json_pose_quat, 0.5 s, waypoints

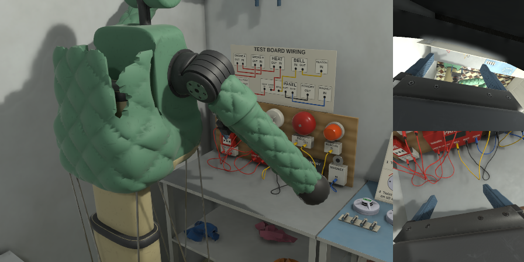R 513 -34 259, 52 0 -86, 0 -100 0, 110. L 883 35 812, 0 0 -100, 0 -100 0, 110. Camera -861 -1030 921, 70 63 -34, 65 -76 -6
{"right": {"position": [0.513, -0.034, 0.259], "rotation": [0.000, 0.963, 0.001, 0.268], "gripper": 0.110}, "left": {"position": [0.883, 0.035, 0.812], "rotation": [0.001, -1.000, 0.000, 0.001], "gripper": 0.110}}

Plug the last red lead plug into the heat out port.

{"done": true}
